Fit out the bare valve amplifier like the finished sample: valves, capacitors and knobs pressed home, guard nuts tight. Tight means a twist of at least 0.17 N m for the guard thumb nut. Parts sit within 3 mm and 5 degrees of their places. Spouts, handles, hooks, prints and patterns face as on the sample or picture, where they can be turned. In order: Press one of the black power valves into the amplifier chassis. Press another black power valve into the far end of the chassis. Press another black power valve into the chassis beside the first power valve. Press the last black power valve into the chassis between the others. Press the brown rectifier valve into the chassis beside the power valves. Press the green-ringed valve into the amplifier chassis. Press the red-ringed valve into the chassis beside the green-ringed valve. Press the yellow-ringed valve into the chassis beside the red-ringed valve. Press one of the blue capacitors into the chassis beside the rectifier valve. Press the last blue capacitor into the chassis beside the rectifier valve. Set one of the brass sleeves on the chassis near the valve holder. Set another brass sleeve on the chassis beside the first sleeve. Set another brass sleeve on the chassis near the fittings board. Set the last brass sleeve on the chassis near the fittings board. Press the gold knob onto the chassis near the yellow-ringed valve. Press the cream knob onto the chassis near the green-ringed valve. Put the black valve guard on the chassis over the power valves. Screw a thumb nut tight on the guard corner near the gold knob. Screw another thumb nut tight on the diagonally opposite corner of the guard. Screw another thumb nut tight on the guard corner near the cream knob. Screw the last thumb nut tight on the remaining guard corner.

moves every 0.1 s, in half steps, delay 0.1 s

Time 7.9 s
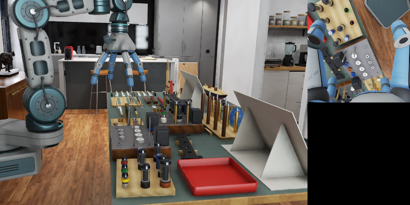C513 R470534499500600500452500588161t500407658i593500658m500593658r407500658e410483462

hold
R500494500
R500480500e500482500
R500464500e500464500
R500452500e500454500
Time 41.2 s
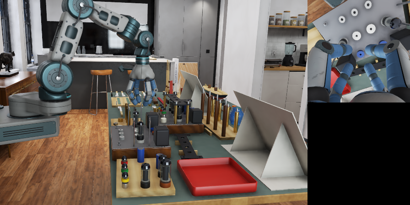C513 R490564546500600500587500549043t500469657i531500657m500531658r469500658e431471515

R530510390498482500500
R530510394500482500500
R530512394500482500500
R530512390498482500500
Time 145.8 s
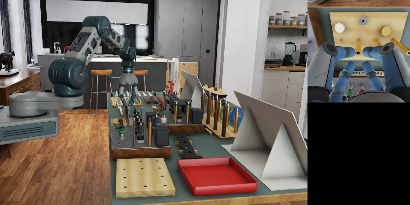C513 R467582627500600499558500581028t500476657i524500657m500524657r476500657e438487568

hold
hold
R500524500
R502548499
R502554499500500502500
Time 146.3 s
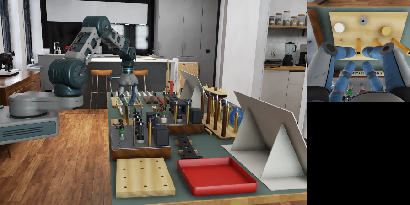C513 R467583627501600500558500581028t500476657i524500657m500524657r476500657e438487568

R500544498
R500524500
R500508500
R500500500
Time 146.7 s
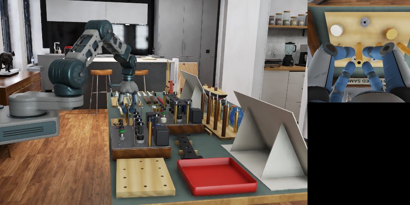C513 R467592626500600499558501581028t500476657i524500657m500524657r476500657e440491571

hold
Rt500504500i495500500m500496500r505500500
hold
Rt500504500i495500500m500496500r505500500
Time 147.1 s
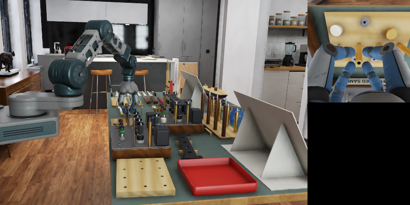C513 R467592626500600499558501581027t500477657i523500658m500523657r477500657e440490571

Rt500504500i495500500m500496500r505500500
Rt500504500i495500500m500496500r505500500
Rt500504500i495500500m500496500r505500500
Rt500504500i495500500m500496500r505500500
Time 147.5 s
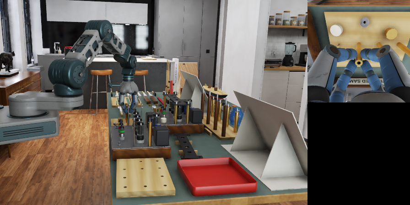C513 R467592626500600499558501581016t500483657i517500658m500518657r483500658e440490571

Rt500502500i500500499m500496500r500500499
Rt500503498i493500496m500495497r507500496
Rt500509494i483500490m500485491r517500490
Rt500515491i474500485m500477486r526500485
Rt500516491i473500484m500476485r526500484
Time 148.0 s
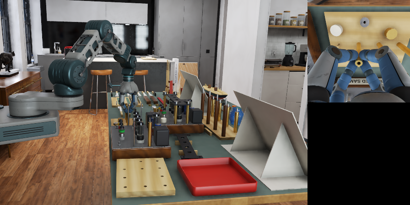C513 R467593626500600499558501581010t500486656i514500657m500514656r486500657e440490571

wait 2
R500480500m500476485
R500458500
R500434500
R500418500
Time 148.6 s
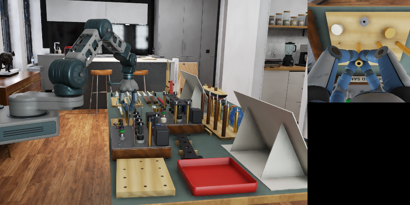C513 R467588627500600500558501581009t500486656i514500657m500514656r486500657e439489570

R500404500e488474474
R501398496e488476472
R501396486500502500500
R505400472
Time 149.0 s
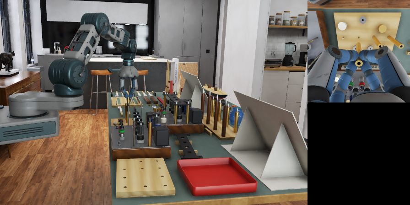C513 R467569626500600500558500581009t500486656i514500657m500514656r486500657e437483564

R508412449500504500500
R511430427
R514454409498506501500
R514476398498506501500
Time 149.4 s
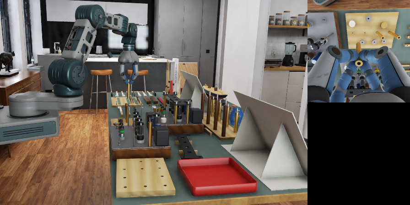C513 R469550616500600501560499580009t500486656i514500657m500514656r486500657e434476553

R515490395500506500500
R515496393500506500500
R515498393498506501500
R515498395498506501500
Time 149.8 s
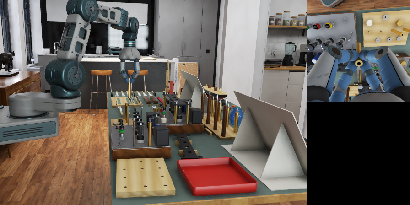C513 R472547594500600501564499577009t500486656i514500657m500514656r486500657e430471536

R515498395500506500500
R515498393500506500500
R517498395498506500500
R517498395498506501500
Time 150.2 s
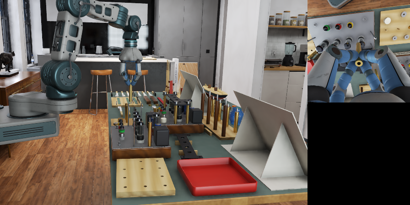C513 R475547571500600501567500574009t500486656i514500657m500514656r486500657e425468521

R515498393498506501500
R515498393500506500500e478500445
R515498395500506500500
R515500395498506500500
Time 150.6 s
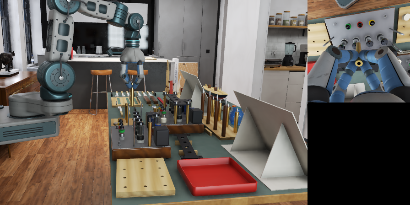C513 R478546549500600500570500571009t500486656i514500657m500514656r486500657e419468509

R515504397498506500500
R515506403498506500500
R510512422
R506518448500504500500
